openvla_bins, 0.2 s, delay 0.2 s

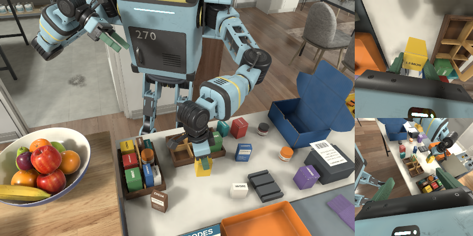R -196 -252 845, 75 63 19, -5 34 -94, 110. L 91 141 815, 22 71 67, -10 -67 74, 49. Base. Camera 786, 1 -73 -68

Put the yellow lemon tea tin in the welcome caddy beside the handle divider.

128 128 128 128 128 128 255 124 123 131 130 106 109 91 128 128 128
